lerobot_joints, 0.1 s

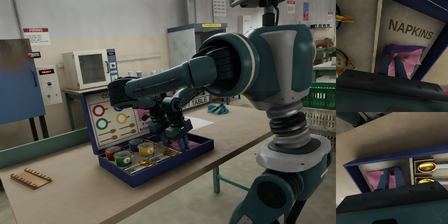R joints 80 -19 -109 71 -93 85 -87, 335 125 40, -2 -23 -97, 2 97 -23, 16. L joints 77 39 -100 96 -91 64 54, 447 126 42, -6 -24 -97, -1 -97 24, 16. Torso joints 418. Base. Camera -376 798 449, 74 -62 -24, -66 -75 -10
{"right_j1.pos": 79.8, "right_j2.pos": -18.6, "right_j3.pos": -109.1, "right_j4.pos": 71.4, "right_j5.pos": -92.6, "right_j6.pos": 85.5, "right_j7.pos": -86.9, "right_grip.pos": 14, "left_j1.pos": 77.1, "left_j2.pos": 39.4, "left_j3.pos": -99.9, "left_j4.pos": 95.8, "left_j5.pos": -91.2, "left_j6.pos": 63.5, "left_j7.pos": 54.1, "left_grip.pos": 14, "t1.pos": 418.3, "forward.pos": 0.0, "left.pos": 0.0, "turn_left.pos": 0.0}

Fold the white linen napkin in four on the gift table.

{"right_j1.pos": 79.7, "right_j2.pos": -17.6, "right_j3.pos": -108.6, "right_j4.pos": 72.9, "right_j5.pos": -93.4, "right_j6.pos": 83.6, "right_j7.pos": -86.4, "right_grip.pos": 14, "left_j1.pos": 78.0, "left_j2.pos": 38.3, "left_j3.pos": -100.9, "left_j4.pos": 95.6, "left_j5.pos": -92.5, "left_j6.pos": 65.2, "left_j7.pos": 55.8, "left_grip.pos": 14, "t1.pos": 418.3, "forward.pos": 0.0, "left.pos": 0.0, "turn_left.pos": 0.0}
